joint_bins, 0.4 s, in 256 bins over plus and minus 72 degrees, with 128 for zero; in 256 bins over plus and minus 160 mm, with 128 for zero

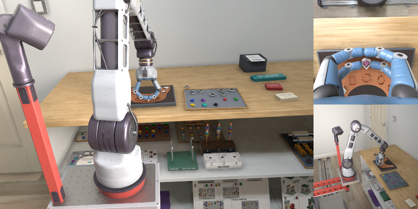R joints 13 12 122 -3 62 -101, 667 -90 31, -27 1 -96, 0 100 1, 0, tips 18 -9 127, 18 4 125, -18 18 131, -18 -17 131. Torso joints 216. Base. Camera -352 -149 518, 89 2 -45, -1 -100 -5

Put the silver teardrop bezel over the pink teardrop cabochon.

128 129 130 129 124 127 16 128 124 130 128 133 131 128 134 131 128 123 131 128 128 128 128
